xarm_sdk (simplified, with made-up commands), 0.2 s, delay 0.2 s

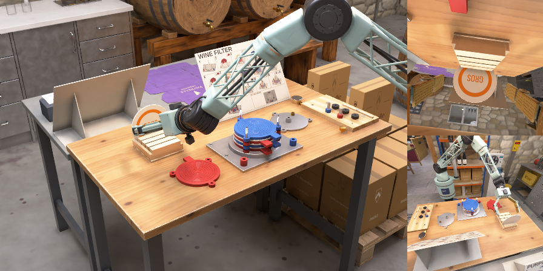R 951 618 93, 90 -2 -44, 2 100 0, 176. Camera -432 1356 899, 72 -49 -48, -57 -82 -2
arm.set_servo_cartesian([950.6, 618.2, 92.9, 179.5, 63.8, 178.4])
arm.set_gripper_position(850)

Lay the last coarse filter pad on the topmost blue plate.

arm.set_servo_cartesian([957.3, 618.4, 89.3, 179.4, 64.0, 178.5])
